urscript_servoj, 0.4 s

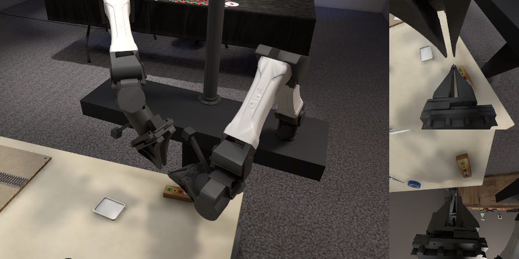R joints 36 22 97 25 64 -30, 408 22 126, 17 67 -73, -97 26 2, 14. L joints 13 37 95 49 40 88, 411 55 104, -18 -74 -64, -97 25 -2, 3. Camera 917 296 679, -75 -27 -61, -37 93 3
servoj([0.6286, 0.3832, 1.6883, 0.4415, 1.1134, -0.5199]) # right
rq_move(207) # right
servoj([0.2286, 0.6372, 1.6622, 0.8471, 0.6996, 1.5395]) # left
rq_move(245) # left

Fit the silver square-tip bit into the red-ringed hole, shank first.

servoj([0.6393, 0.3860, 1.6920, 0.4268, 1.1176, -0.5150]) # right
rq_move(255) # left
